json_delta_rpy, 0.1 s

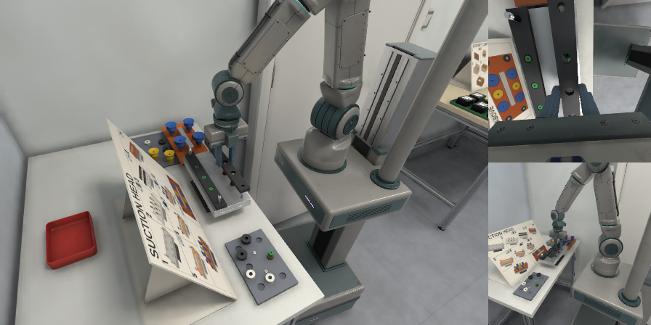R 396 -10 115, 0 0 -100, -99 -16 0, 30. Base. Camera 586 590 621, -30 -72 -63, -94 33 7

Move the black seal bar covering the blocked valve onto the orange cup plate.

{"arm": {"position": {"x": 4.4, "y": -10.4, "z": 9.9}, "grip": 0.00}}
